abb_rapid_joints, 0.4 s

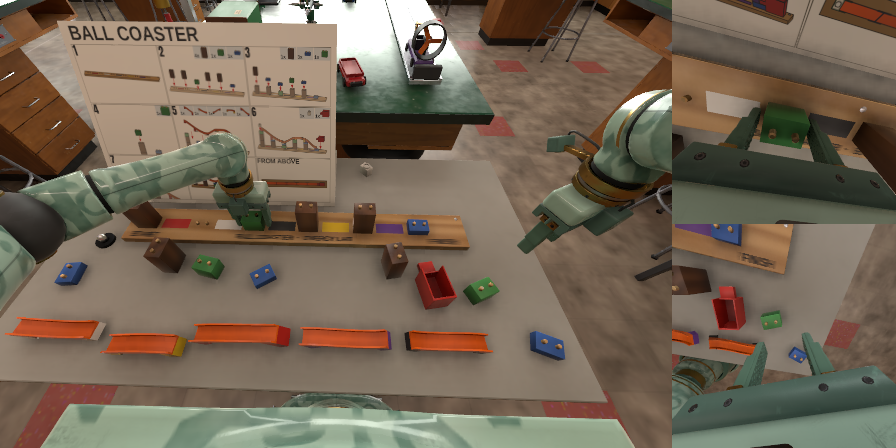R joints 82 74 -72 123 125 -116 62, 397 -340 955, -1 -1 -100, 42 -91 0, 50. L joints 74 36 -82 81 101 -96 74, 540 220 798, -1 0 -100, -1 -100 1, 64. Torso joints 294. Base. Head 1 54. Camera 157 2 1320, 59 1 -81, 2 -100 0
T_ROB_R: MoveAbsJ [81.6,74.2,-72.1,123.3,125.3,-115.5,61.9], vmax, fine, tool0;
T_ROB_R: g_MoveTo 49.6;
T_ROB_L: MoveAbsJ [74.5,36.2,-82.2,81.3,101.1,-96.3,73.9], vmax, fine, tool0;
T_ROB_L: g_MoveTo 63.7;
Set_torso [294.0];
Set_base [0.0,0.0,0.0];
Set_head [1.3,54.1];

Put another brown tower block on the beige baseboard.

T_ROB_L: MoveAbsJ [78.2,37.6,-82.1,84.9,105.6,-100.7,77.6], vmax, fine, tool0;
